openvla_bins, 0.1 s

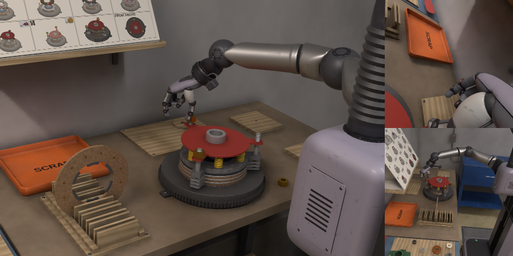R -36 -34 1356, -8 90 42, -96 -18 21, 26, tips 14 14 104, 13 68 106, 5 37 63, -8 34 55. Base. Camera 676, 8 -91 -41

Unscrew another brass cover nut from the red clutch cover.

133 127 131 128 128 128 95 128 128 128 128 128 128 128 128 128 128 128 128 128 128 128
